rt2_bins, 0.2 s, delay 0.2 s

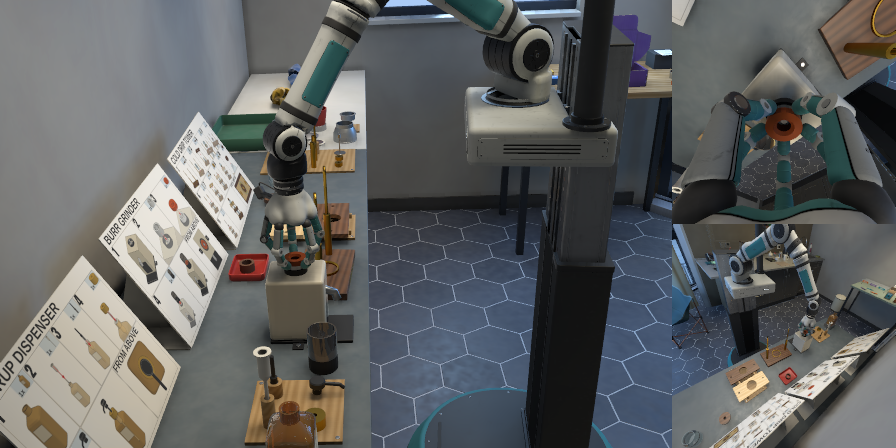R 513 300 182, 0 0 -100, -100 4 0, 43, tips 0 -28 147, 28 -9 146, 17 24 146, -18 25 147, -28 -9 146. Base. Camera 213 1560 864, 15 -89 -43, -99 -14 -4

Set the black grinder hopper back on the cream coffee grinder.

0 128 128 128 128 128 128 166 128 128 128 128 128 128 128 128 128 128 128 128 128 128 128 128 128 128
